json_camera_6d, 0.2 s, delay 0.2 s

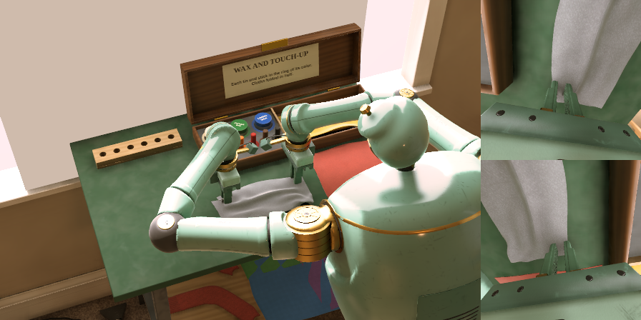R 152 46 1986, 2 72 70, -34 -65 68, 14. L -38 97 1940, 2 72 70, 33 65 -68, 14. Base. Camera 2272, -2 -70 -72
{"right": {"position": [0.152, 0.046, 1.986], "rotation": [-0.940, 0.251, -0.233, -0.342, -0.651, 0.678], "gripper": 0.014}, "left": {"position": [-0.038, 0.097, 1.940], "rotation": [0.942, -0.248, 0.225, 0.334, 0.650, -0.683], "gripper": 0.014}, "base": [0.000, 0.000, 0.000]}

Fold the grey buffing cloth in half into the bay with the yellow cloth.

{"right": {"position": [0.151, 0.045, 1.992], "rotation": [-0.939, 0.250, -0.235, -0.343, -0.647, 0.681], "gripper": 0.008}, "left": {"position": [-0.040, 0.095, 1.946], "rotation": [0.942, -0.248, 0.225, 0.334, 0.651, -0.682], "gripper": 0.009}, "base": [0.000, 0.000, 0.000]}
